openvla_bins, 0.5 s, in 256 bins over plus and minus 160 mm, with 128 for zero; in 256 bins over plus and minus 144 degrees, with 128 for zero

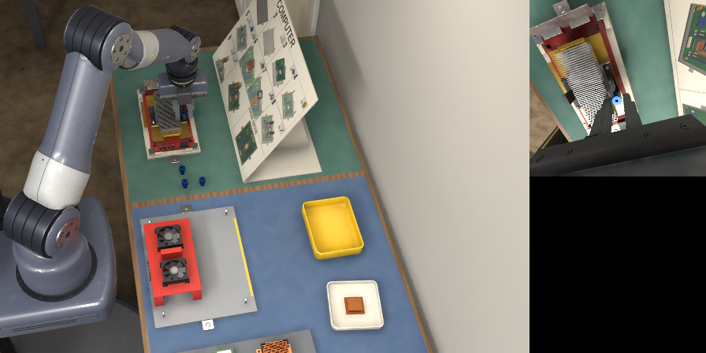R -195 -153 1834, -6 60 80, 98 -11 15, 20. Base. Camera 2269, 6 -59 -80

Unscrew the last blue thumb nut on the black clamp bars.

125 127 129 125 154 163 25 128 128 128
